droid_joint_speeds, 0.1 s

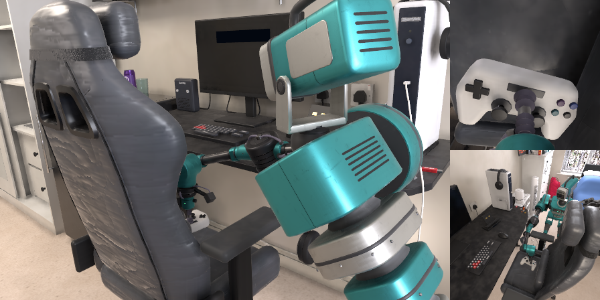R joints 115 11 -110 19 -73 72 -13, 639 -154 626, 0 -1 -100, -36 93 -1, 0. Torso joints 249. Camera -215 556 1203, 66 -69 -30, -73 -68 -6

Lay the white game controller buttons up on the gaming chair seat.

[-0.01, 0.11, 0.34, 0.21, -0.38, 0.01, 0.14, 1.00, -0.070]
